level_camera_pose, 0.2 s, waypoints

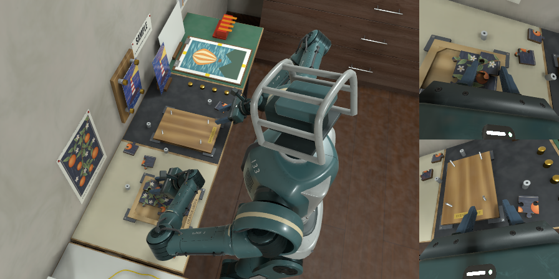R 69 1324 1030, -74 65 17, 24 2 97, 58. L -186 1354 707, -74 64 22, 29 0 96, 48. Base. Camera 1391, 1 83 56, 100 -2 0
R517831508426565517524502597058 L454839427426564522529500596048 B500500500

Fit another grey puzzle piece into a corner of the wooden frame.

R522833520431565531542501591058 L453838427426564522528500596040
